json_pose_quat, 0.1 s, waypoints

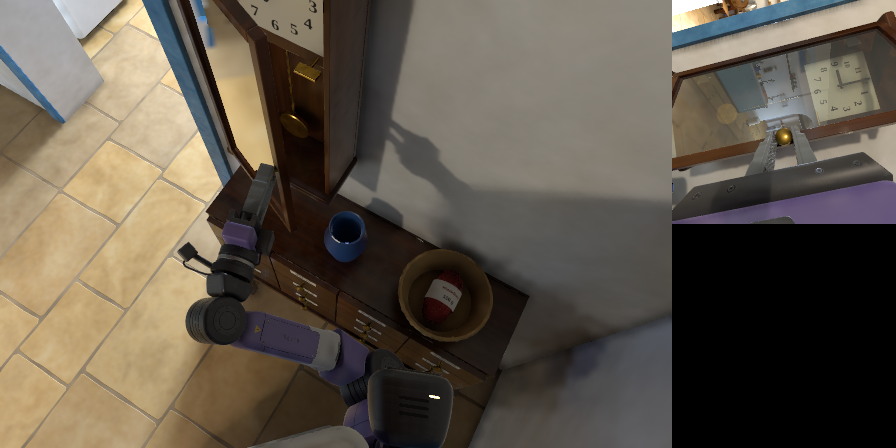R 348 673 1420, 48 87 -1, 0 1 100, 27. Camera 352 252 2191, 11 36 -92, 97 -25 2
{"arm": {"position": [0.348, 0.673, 1.420], "rotation": [0.177, 0.177, 0.688, 0.681], "gripper": 0.027}}

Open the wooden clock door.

{"arm": {"position": [0.306, 0.664, 1.424], "rotation": [0.165, 0.163, 0.689, 0.687], "gripper": 0.000}}
